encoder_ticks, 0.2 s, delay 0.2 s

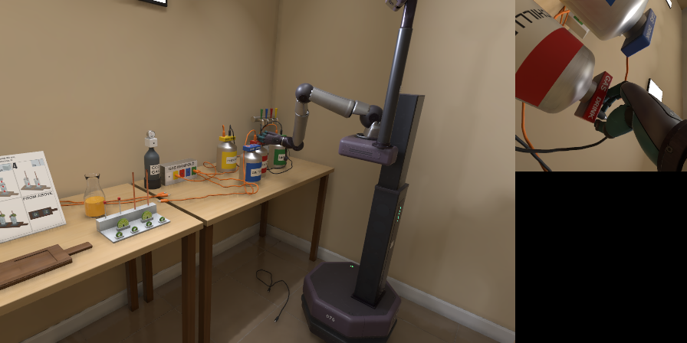R joints -29 76 -30 100 2 -90 -60, 685 74 1023, 96 -27 8, 26 96 8, 19, tips 10 31 124, 24 64 125, 6 64 125, -10 43 56, -22 42 51. Torso joints 813. Base. Camera -448 1542 1390, 58 -75 -30, -77 -63 7
1720,2908,1703,3184,2074,1028,1368,19,10,31,124,24,64,125,6,64,125,-10,43,56,-22,42,51,813,0,0,2048

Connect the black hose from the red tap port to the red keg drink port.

1712,2878,1696,3204,2049,1068,1384,20,10,31,124,26,67,126,6,64,125,-10,43,56,-21,41,52,812,0,0,2048
